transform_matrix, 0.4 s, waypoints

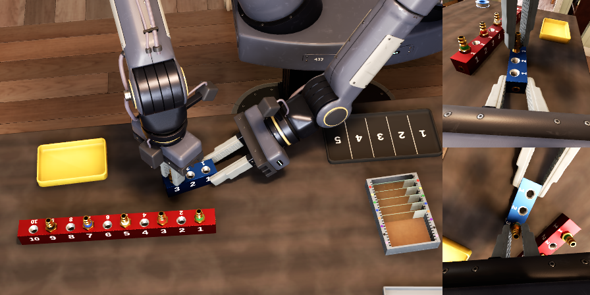R 455 -373 53, -1 0 -100, 74 67 0, 16. L 431 -305 19, 24 -88 -41, -96 -27 0, 30. Camera 1127 -317 1074, -57 2 -82, 9 100 -3
right matrix: -0.670 0.742 -0.006 0.455 0.742 0.670 0.005 -0.373 0.008 -0.002 -1.000 0.053; gripper: 0.016
left matrix: 0.109 -0.964 0.242 0.431 -0.397 -0.266 -0.878 -0.305 0.911 0.000 -0.412 0.019; gripper: 0.030

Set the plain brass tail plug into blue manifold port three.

right matrix: 0.166 0.986 -0.003 0.454 0.986 -0.166 0.009 -0.373 0.009 -0.004 -1.000 0.051; gripper: 0.000
left matrix: 0.108 -0.964 0.241 0.431 -0.396 -0.264 -0.879 -0.305 0.912 0.000 -0.411 0.019; gripper: 0.000
